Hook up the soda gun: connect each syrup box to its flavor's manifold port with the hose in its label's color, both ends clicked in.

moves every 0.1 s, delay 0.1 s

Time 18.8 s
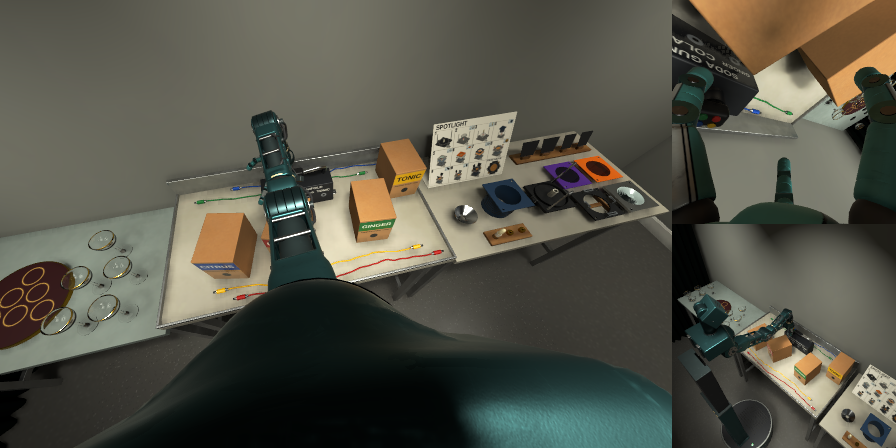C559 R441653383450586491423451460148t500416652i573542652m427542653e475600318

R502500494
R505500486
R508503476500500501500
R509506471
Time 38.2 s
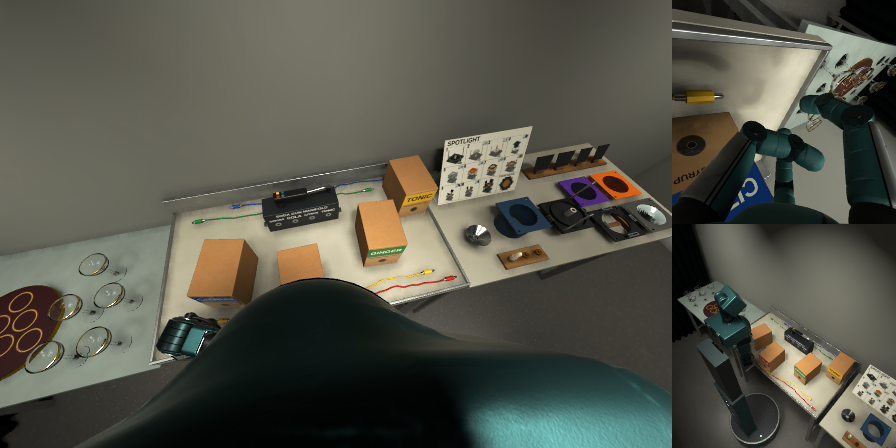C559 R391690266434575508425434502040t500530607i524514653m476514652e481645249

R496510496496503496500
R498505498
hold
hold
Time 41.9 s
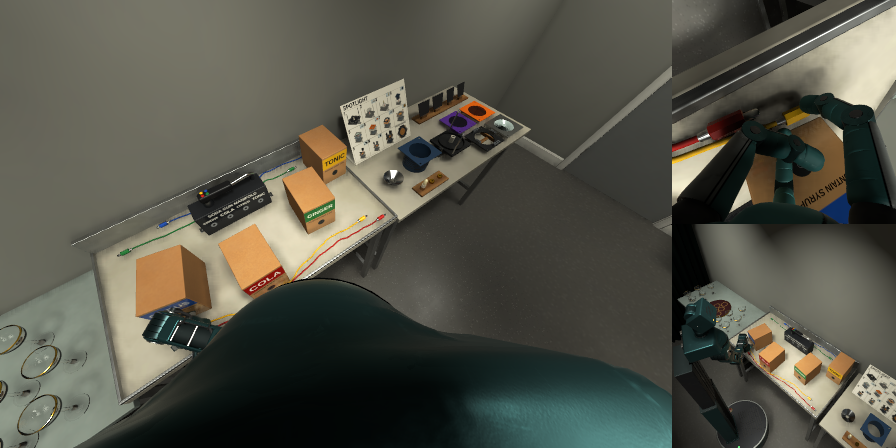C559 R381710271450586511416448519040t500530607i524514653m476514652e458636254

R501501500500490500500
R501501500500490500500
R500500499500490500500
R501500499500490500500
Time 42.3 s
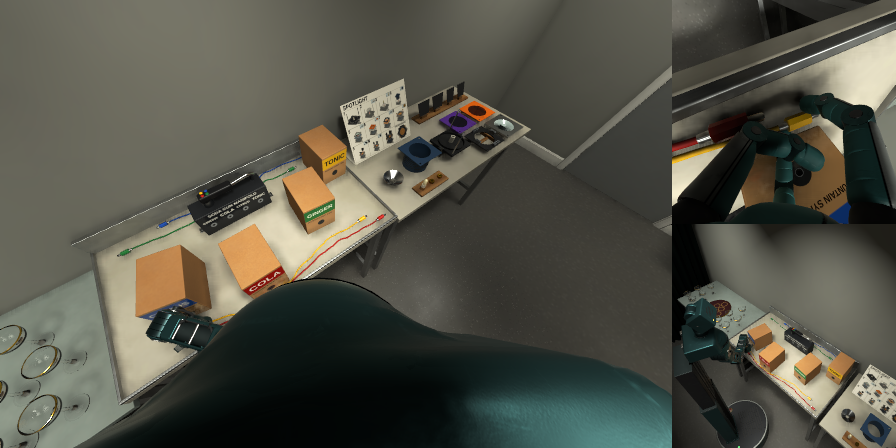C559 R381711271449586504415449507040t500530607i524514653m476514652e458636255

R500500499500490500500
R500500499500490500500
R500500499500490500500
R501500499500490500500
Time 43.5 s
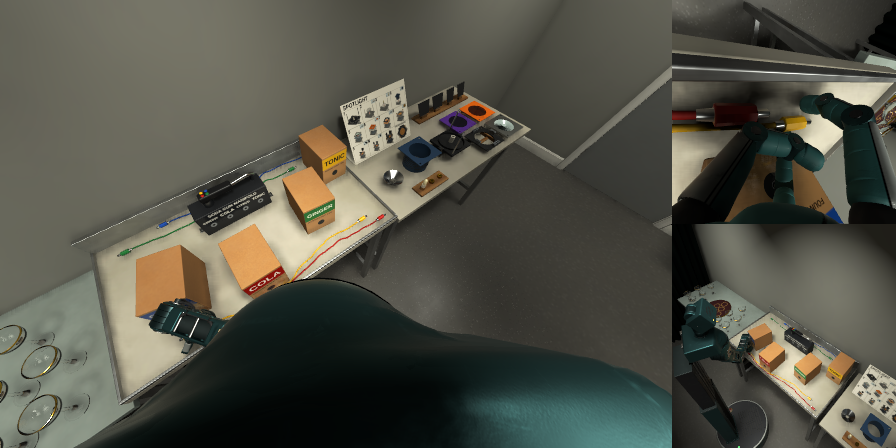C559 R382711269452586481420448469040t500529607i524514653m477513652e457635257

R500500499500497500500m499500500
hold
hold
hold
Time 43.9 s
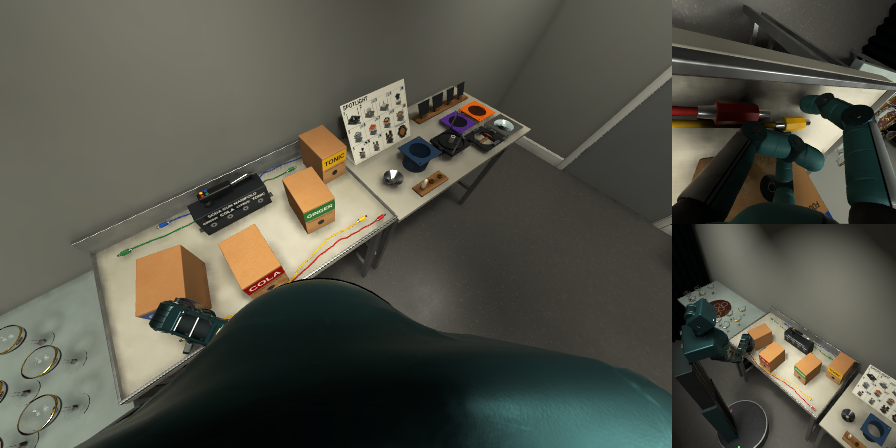C559 R382711268453586479422448465040t500530607i524514653m476514652e456635257

hold
hold
hold
R500500499
hold
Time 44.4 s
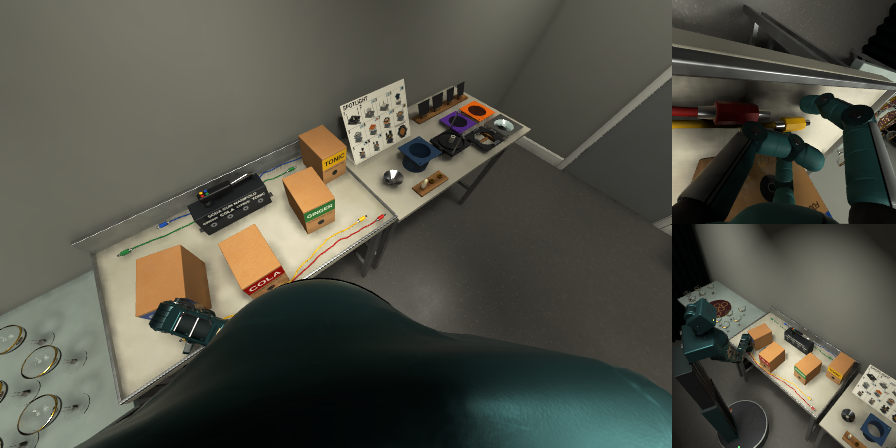C559 R382711268453586479422448465040t500530607i524514653m476514653e456635257

hold
hold
Ri491495500m509495500
Ri486492498m514492498
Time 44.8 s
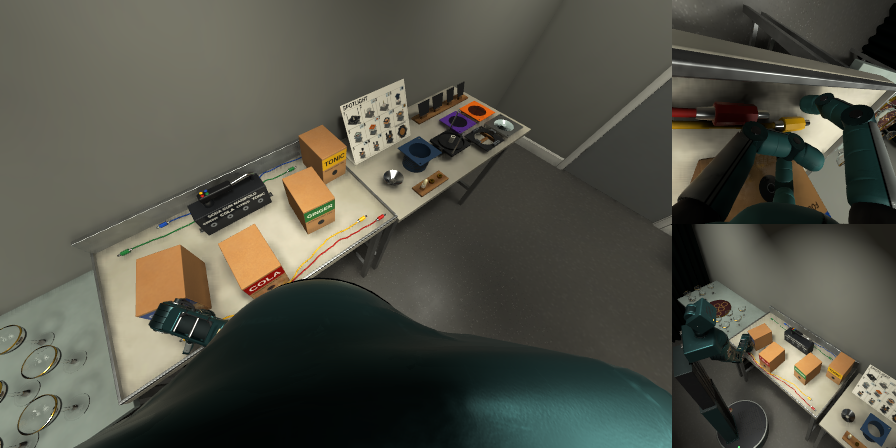C559 R382711268453586479422448465040t500529607i524514653m476514653e456635257

R500500500i486492497m514492497
Ri484491495m516491495
Ri484491493m516491493
Ri483490492m517490492
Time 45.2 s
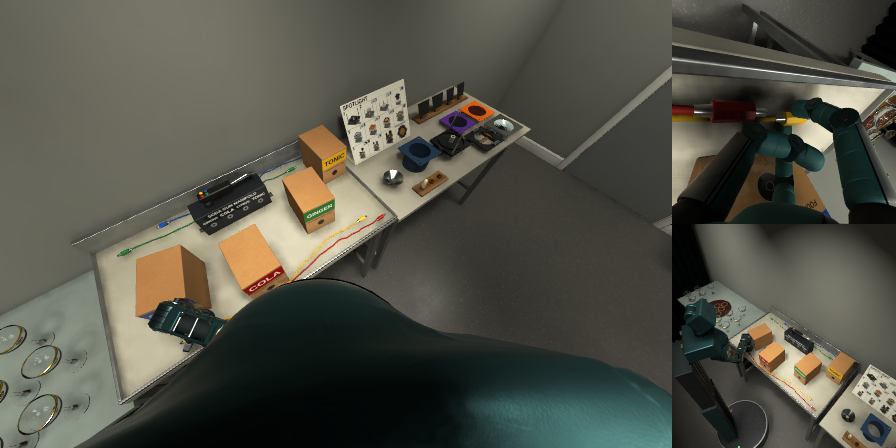C559 R381711268453585479422448465025t500530607i514508653m486508653e456635257

hold
hold
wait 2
R502497500500500500500
R502489501499499502500
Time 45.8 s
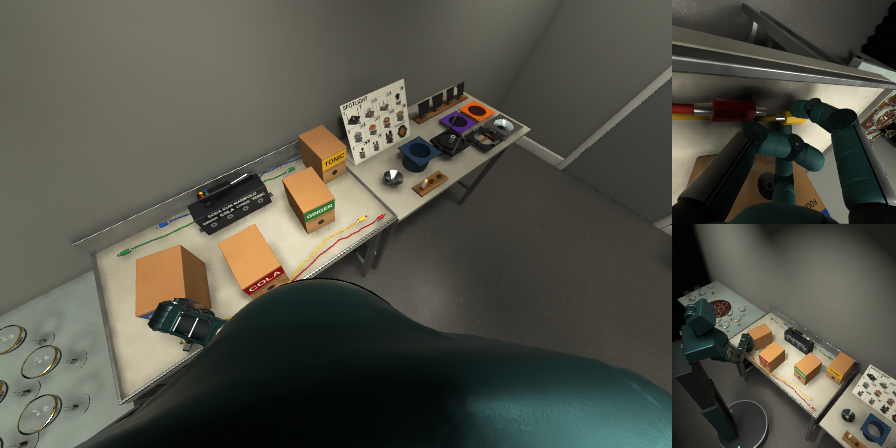C559 R381711268452585479422448465024t500530607i514508653m486508653e456635257

R503477501497500504500
R506466501496502506500
R511458501496507508500
R514455500496511510500
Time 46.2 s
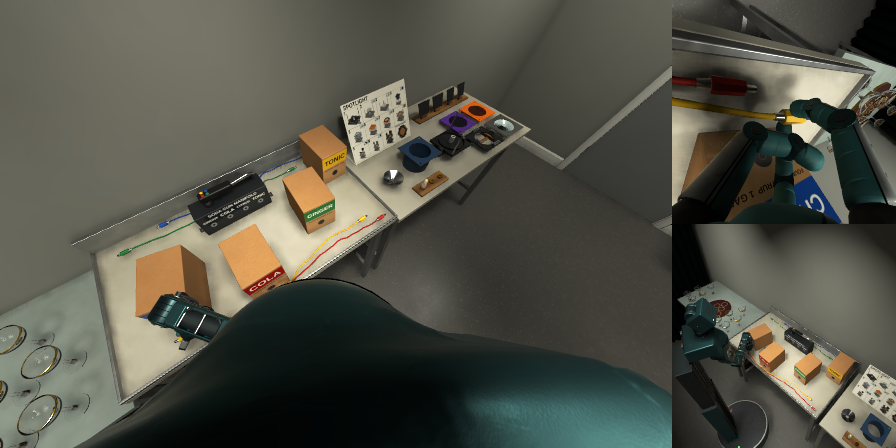C559 R384699268446581476425441469024t500529607i514508653m487508653e463638256

R518455500496513511500
R521455501496514511500
R526457503497512512500
R531459505498509513500
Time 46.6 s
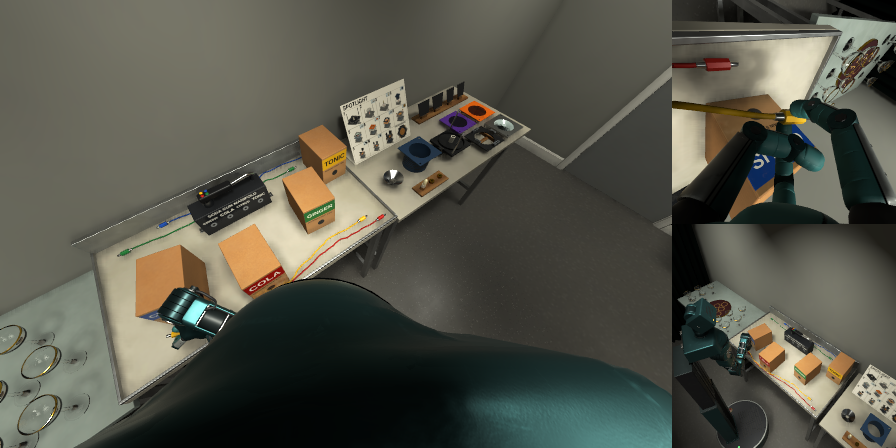C559 R391679269430570485431428486024t500530607i514508653m487508653e477644253

R536463507498506512500
R540468509499503512500
R544473512501502511500
R546476513501501511500
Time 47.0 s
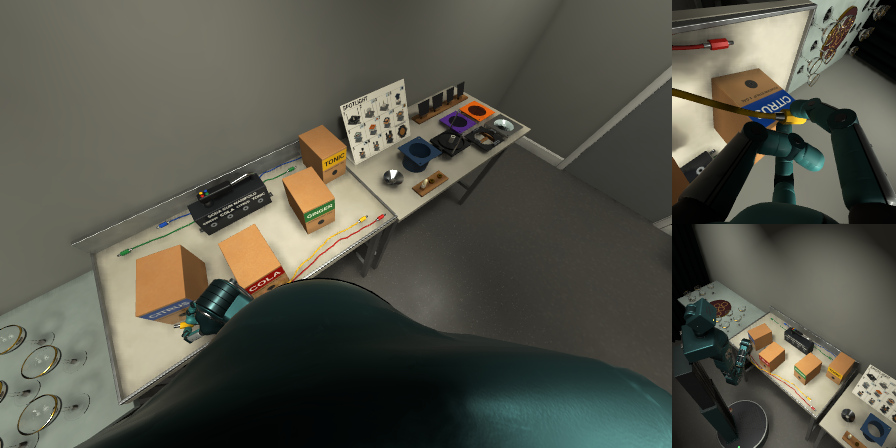C559 R407663272418556489445417492024t500529607i514508653m487508653e493646247

R546480515501501510500
R546485517502502510500
R546490521502503509500
R546494524501504509500
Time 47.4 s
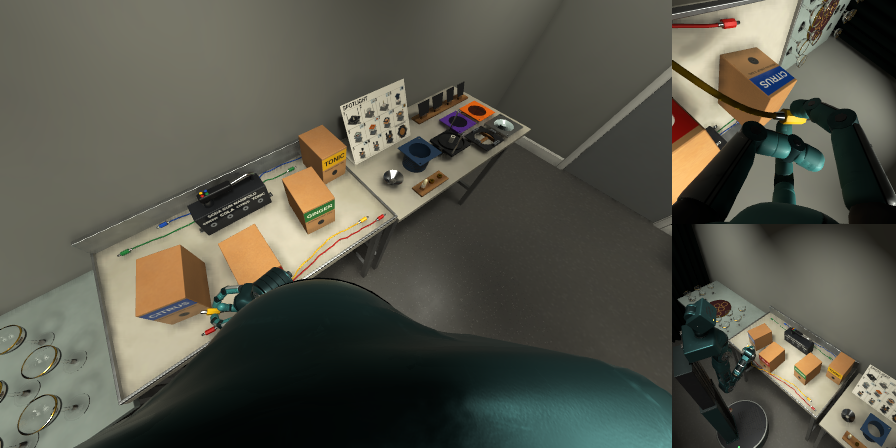C559 R428655279410543493458410491024t500530607i514508653m487507653e505646236

R545498527501507508500
R544501529501510507500
R542503530501513506500
R540505530501516505500
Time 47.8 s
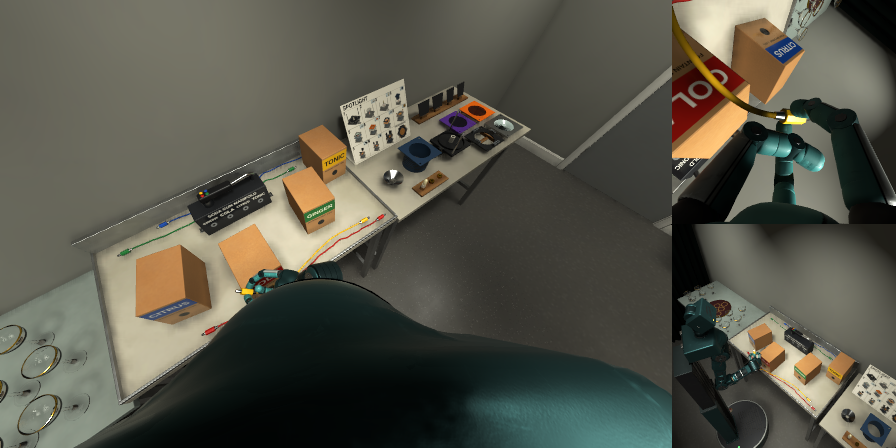C559 R447653291405532504468405494024t500530607i514508654m487507653e499645227

R534506528500518503500
R526506526498519501500
R518506525497519500500
R513507523496518500500
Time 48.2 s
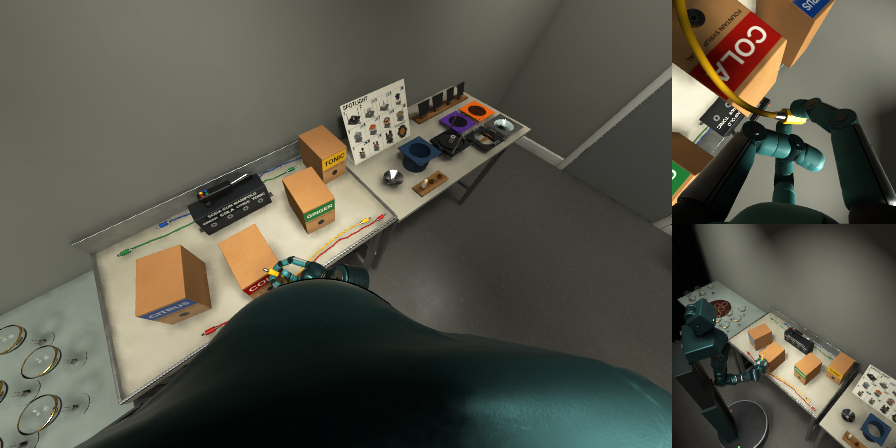C559 R461655303408528529472404503024t500530607i515508654m487507653e492644227

R509506520496516500500
R506505516497513500500
R503504511498509500500
R501502507499506500500
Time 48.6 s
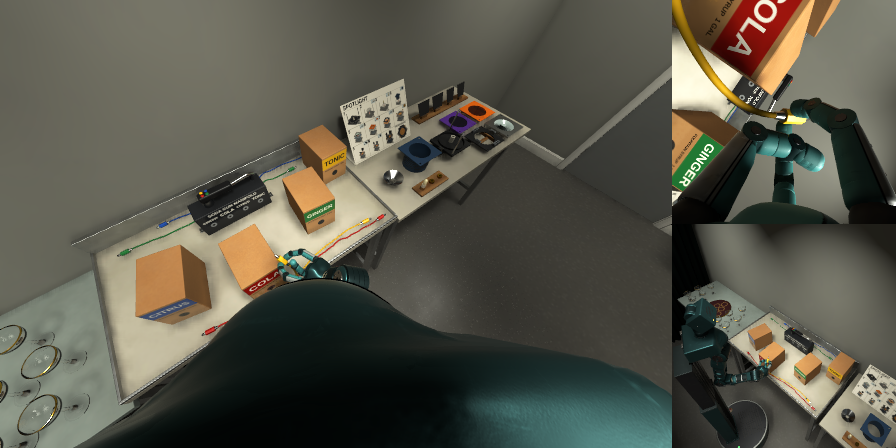C559 R465658312417530547474404514024t500530607i515508654m487507653e492644227

R500501503499504500500
hold
R500500500500500500500
hold
B501500500
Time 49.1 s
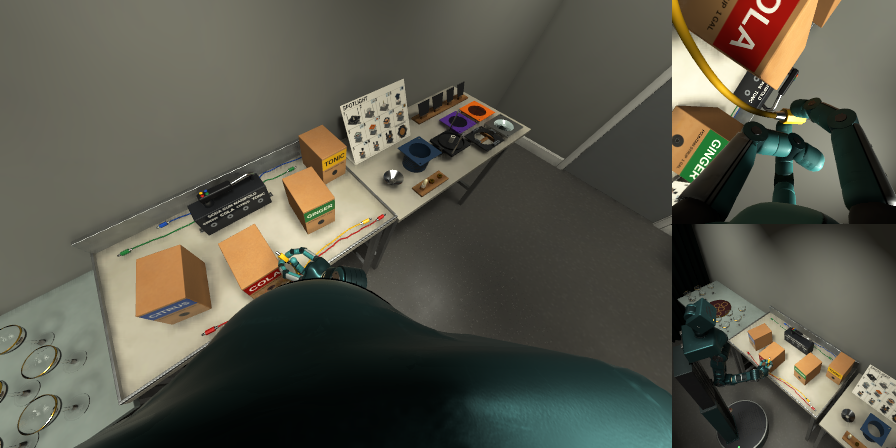C559 R465658313419530550474405516024t500529607i515508654m487507653e493644226

B507500500
B519500500
B532500500
B544500500
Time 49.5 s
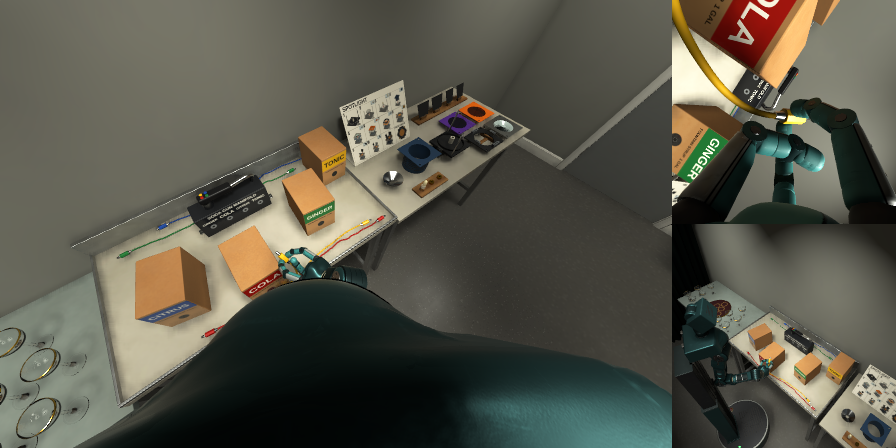C559 R465658314419530550475404515024t500530607i515508654m487507653e492644228

R499502506 B553500500
B559500499
B562500499
B561500498
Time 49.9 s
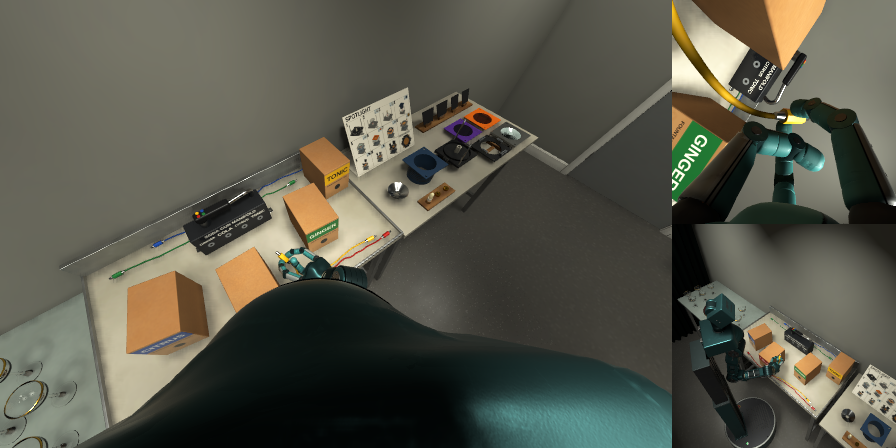C559 R465658313419530550474405516024t500530607i515508654m487507653e492644229

B557500498
B549500498
B539500498
B527500499
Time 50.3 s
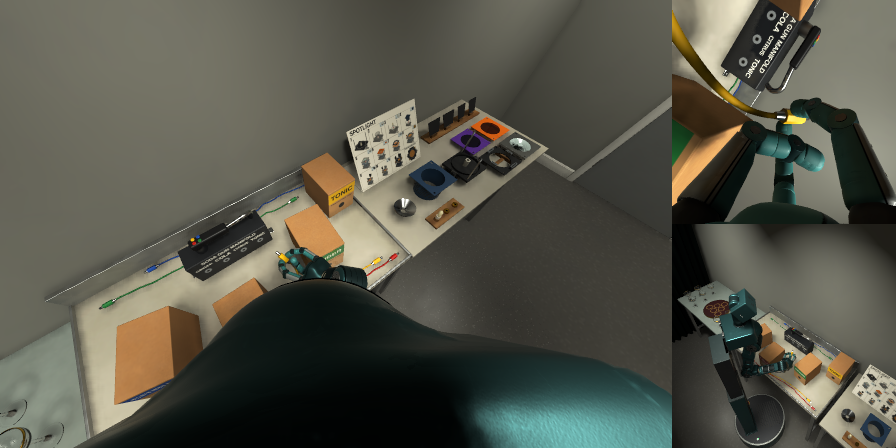C559 R465658313419530550474405516024t500530607i515508654m487507653e493644225

B514500499
hold
hold
hold
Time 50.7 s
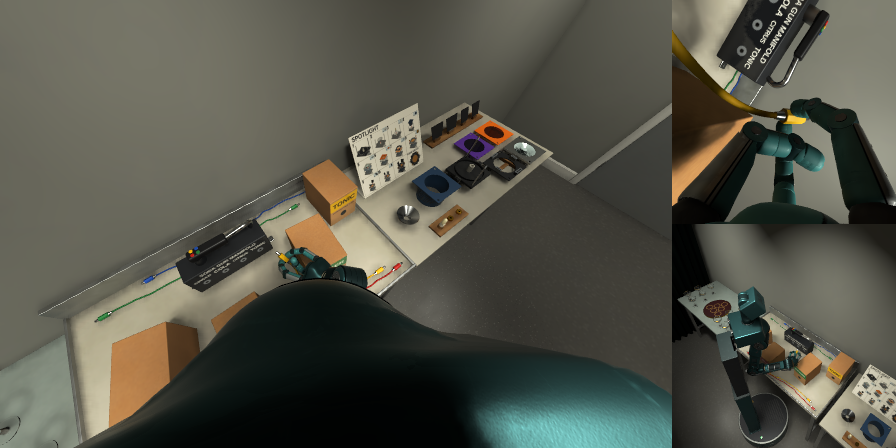C560 R465658313419530550474405516024t500530607i515508654m487507653e493644225

hold
hold
hold
hold
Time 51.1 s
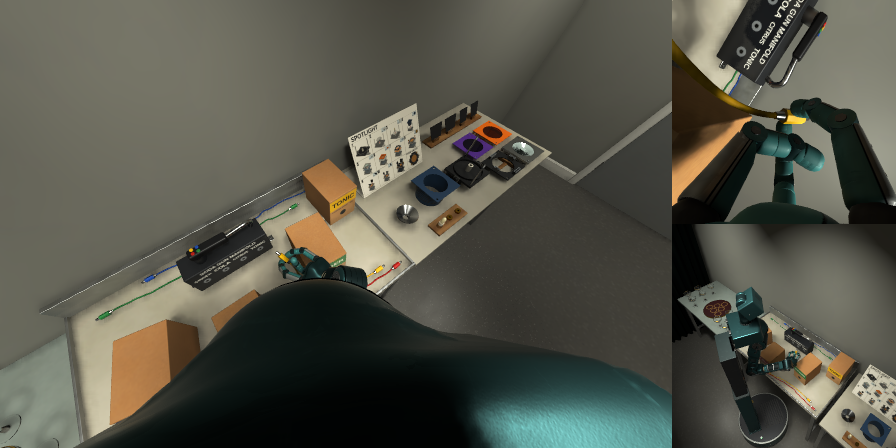C559 R465658313419530550474405516024t500529607i515508654m487507653e493644226

hold
hold
hold
R499501502
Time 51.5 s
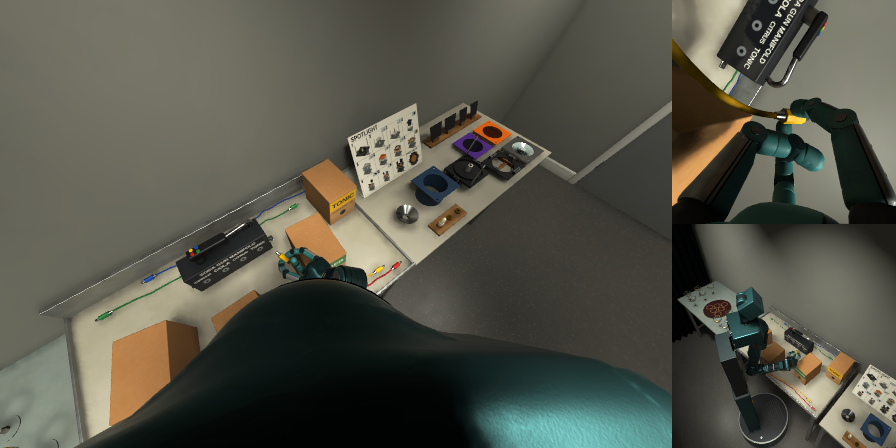C559 R465658313419530550474405516024t500530607i515508654m487507653e493644226

R496502504498501499500
R491504507497502497500
R483508512494504495500
R477512516491506493500
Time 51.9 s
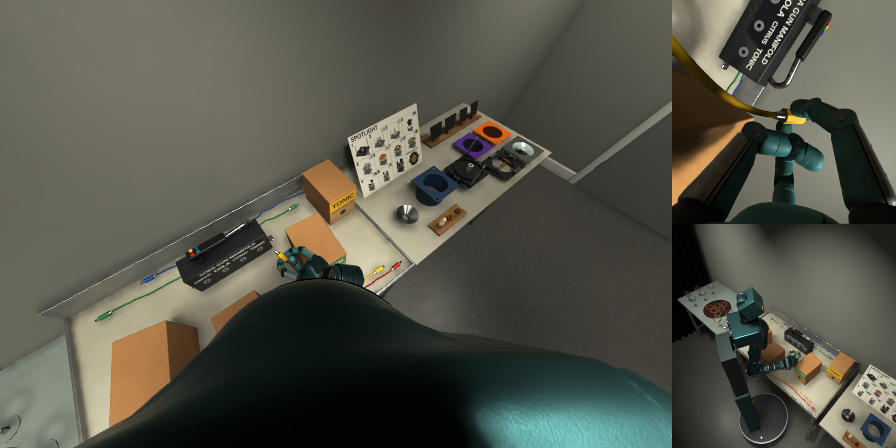C559 R463659315420533550473406518024t500529607i515508654m487507653e494644227

R473517520489507492500
R472521521487508491500
R473524520486509491500
R476526517485508492500
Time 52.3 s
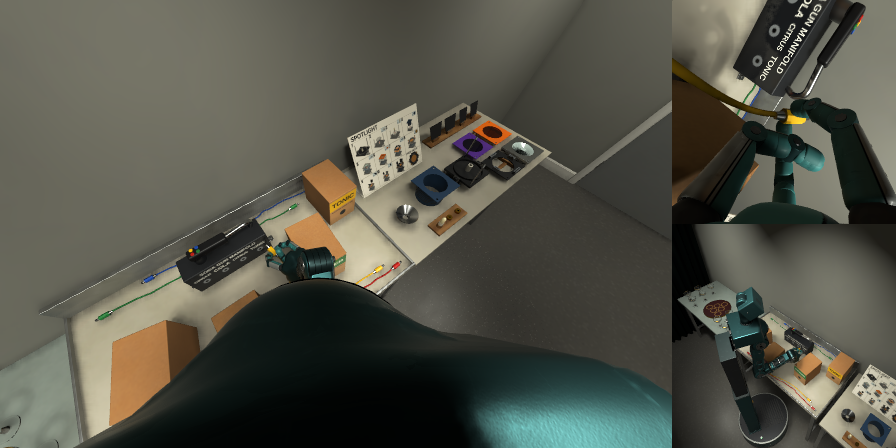C559 R452667323430550551465414536024t500530607i515508654m487507653e498646239

R478528513484508492500
R481530510485508493500
R485529508486507494500
R489525507488506495500
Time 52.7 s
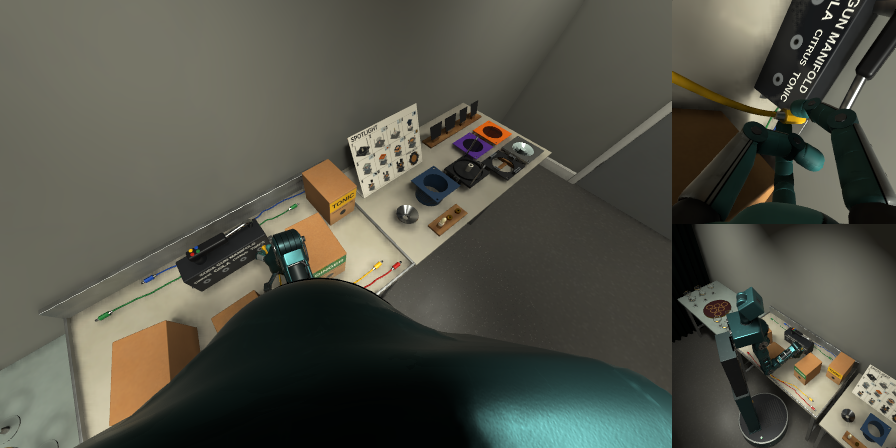C559 R443680329443568546462429559024t500530607i515508654m487507653e493646254

R492518504491504497500
R495511502494503498500
R498505501
hold
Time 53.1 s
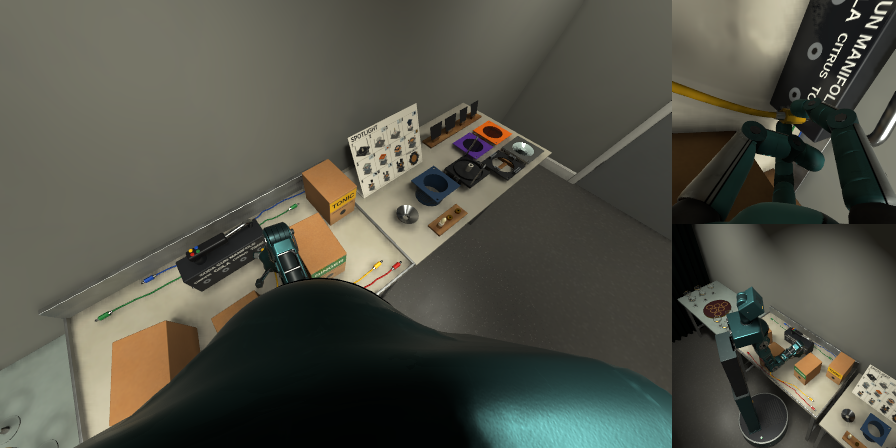C559 R439689331450578539463440571024t500530607i515508654m487507653e489644262

hold
hold
R499505499498500499500
R498511499496499498500
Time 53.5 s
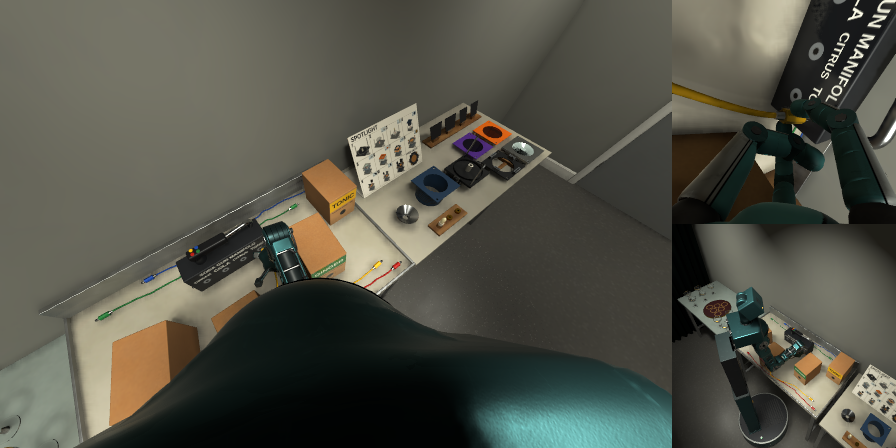C559 R439689331451578539463441571024t500530607i515508654m487507653e489644263

R496518500495499496500
R495522500493500495500
R493519502494500496500
R493513506
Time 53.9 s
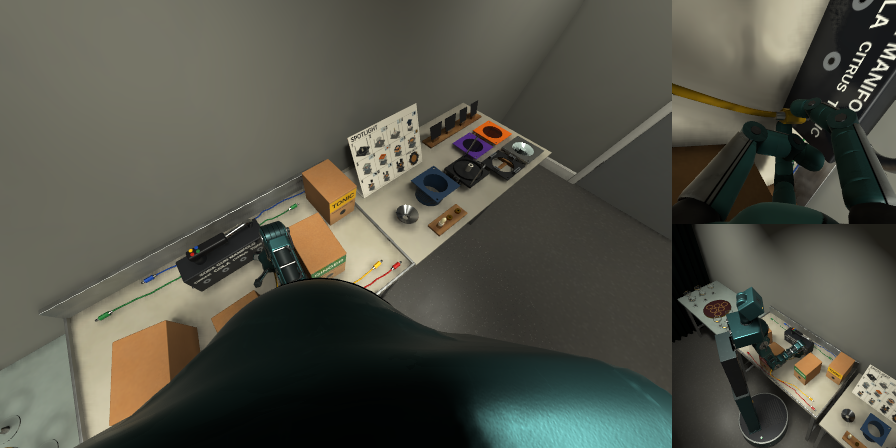C559 R437697331455583532460449576024t500529607i515508654m487507653e486643267

R493507507499500499500
R494502507
R495499508
R495499507
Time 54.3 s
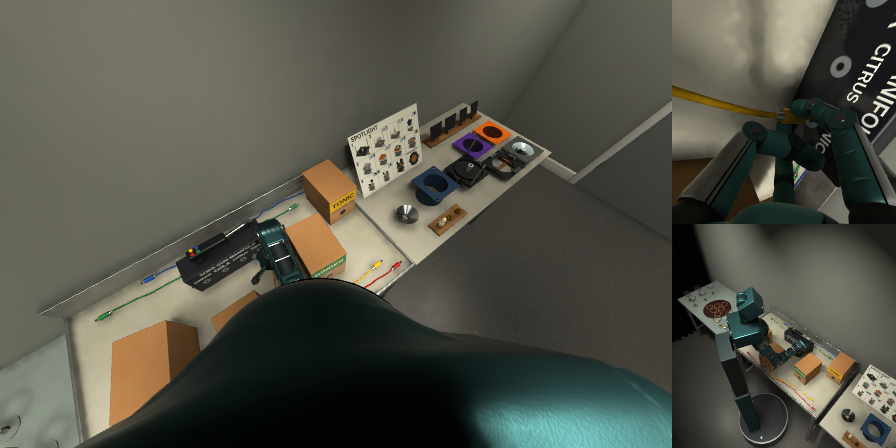C559 R434700333456585530459452577024t500530607i515508654m487507653e483641271

R495499507
R495500506
R496499506501500500500
hold
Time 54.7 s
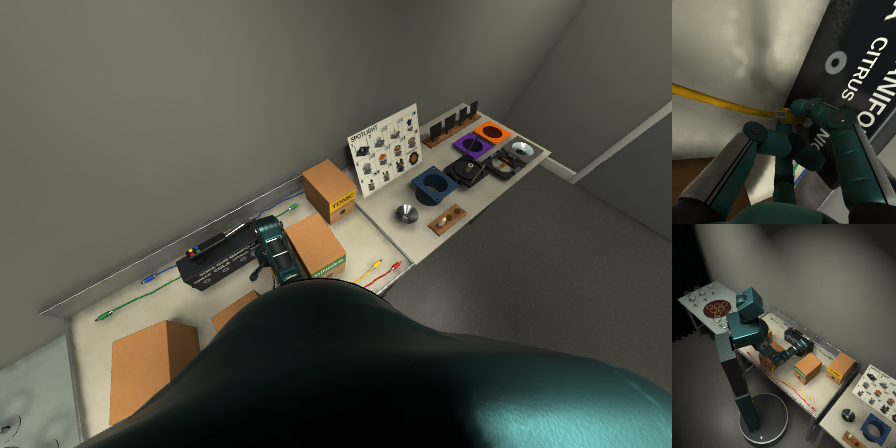C559 R433700336457585529458452577024t500529607i515508654m488507653e481640275

hold
hold
R493500510
R489499516
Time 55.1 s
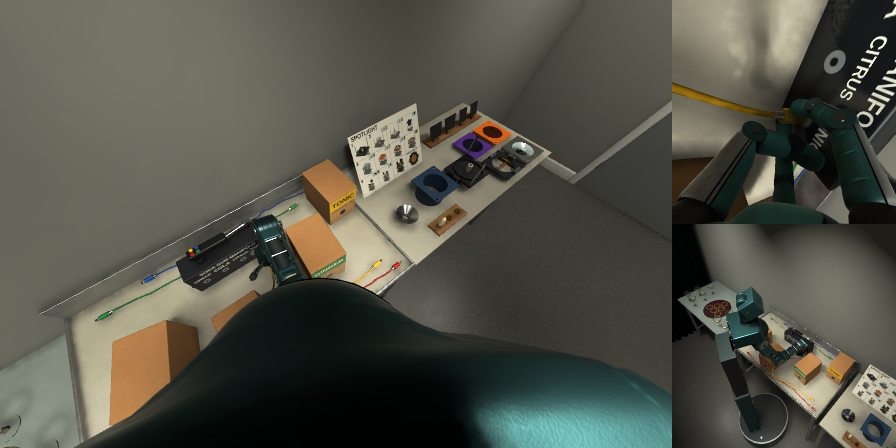C559 R433700336457585530458452577024t500530607i515508654m488507653e481640275

R489498515
R491498513
R496500505
R499500500
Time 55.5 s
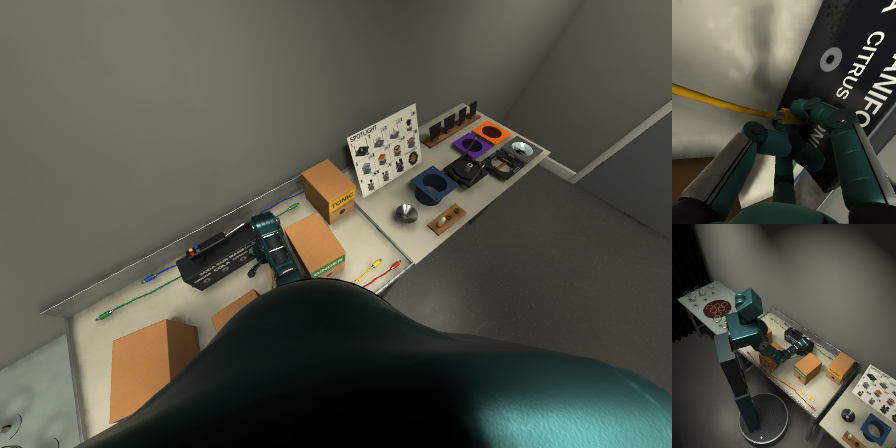C559 R431700339457586529458453577024t500530607i514508653m488507652e479638279

R502500497
R504500495
hold
hold
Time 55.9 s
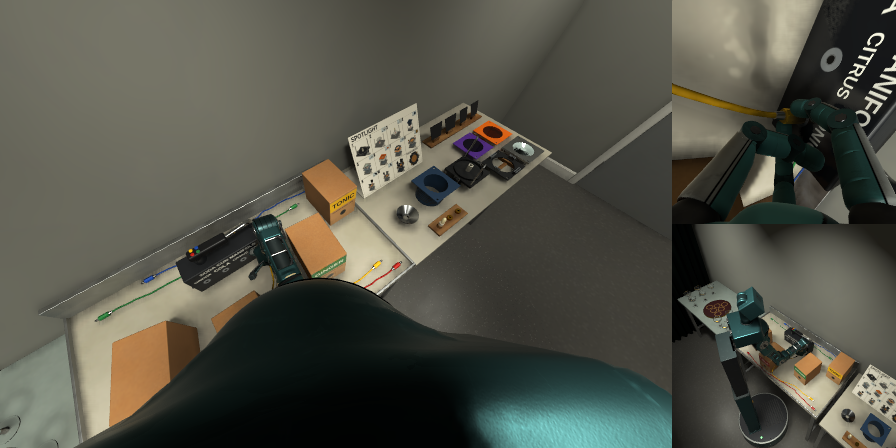C559 R433700336456585531458451577024t500530607i515508654m487507653e482640274

R503500496
hold
Ri502501499m497502499
Ri512507500m490506499
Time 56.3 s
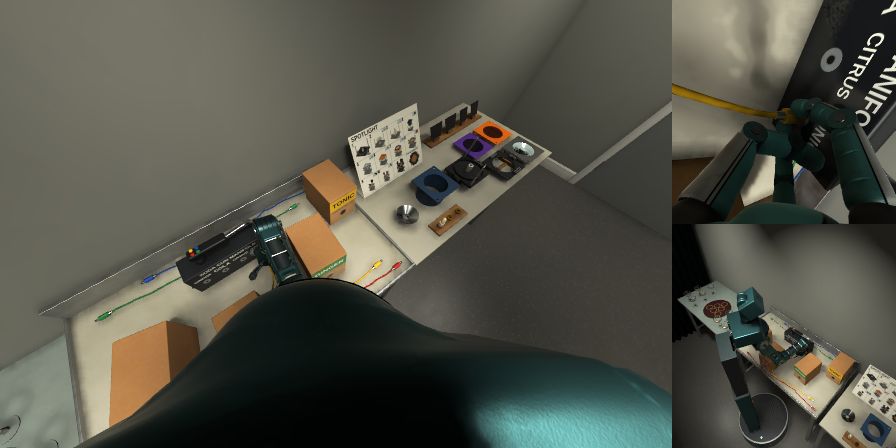C559 R432700336456585531459451577025t500530607i515509654m487507653e482640274

Ri510506499
Ri511507500m490506499
Ri503502500m494503501
Ri499500500m498501501
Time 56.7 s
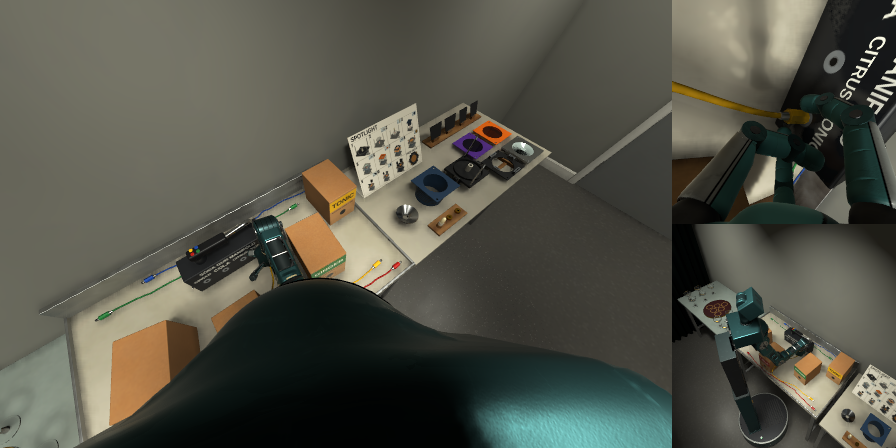C559 R433700336457585530458451577041t500530607i526515653m477513652e482640274

hold
Ri498499499
hold
hold
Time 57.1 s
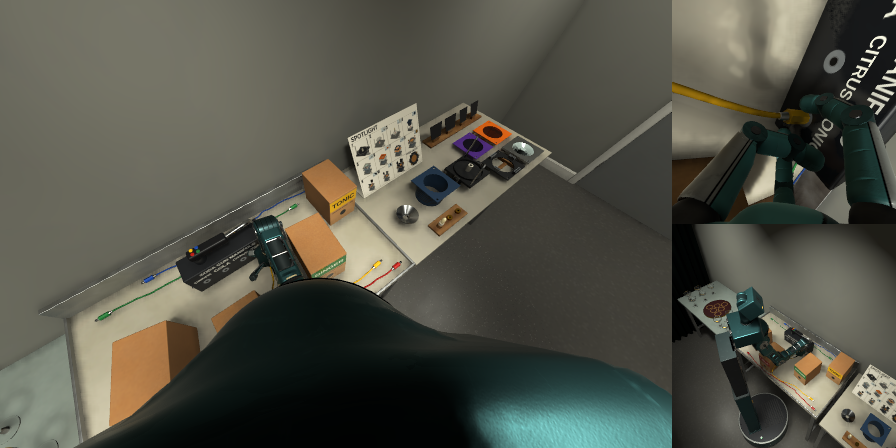C559 R433700336457585530458451577040t500530607i524514653m476514653e482640274

R501497499502500501500
R502492497505500503500
R506486494508500505500
R509478493510502506500
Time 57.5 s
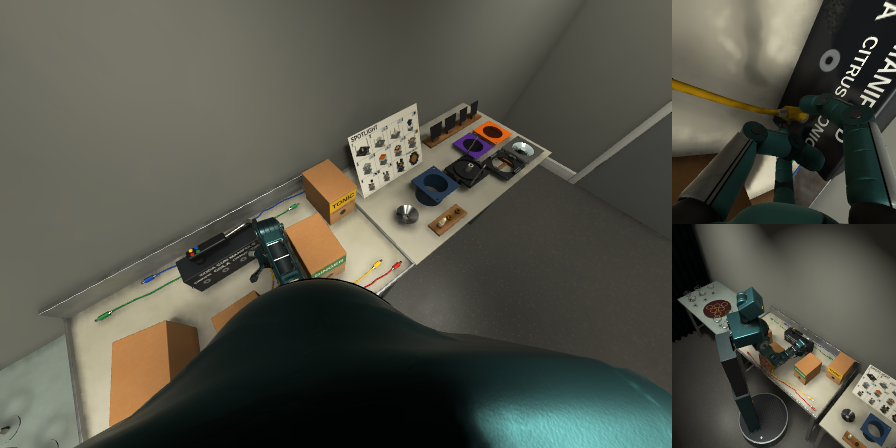C559 R434698335454582534460446574040t500529607i524514652m476514653e483641271

R513467493511506507500
R516458494512509507500
R521455494512512506500
R527457495511514505500
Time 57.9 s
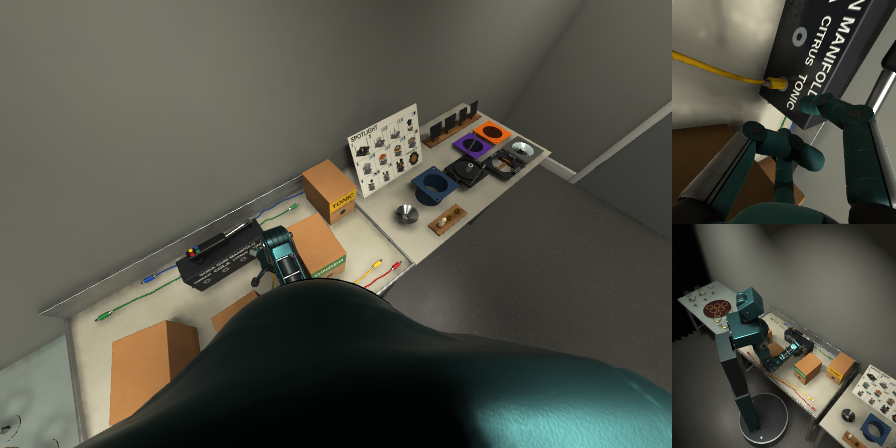C559 R439682333451570552473431567040t500530607i524514652m476514653e490645259

R535462494510515504500
R542468492509516503500
R548476492508517502500
R552484494506517501500
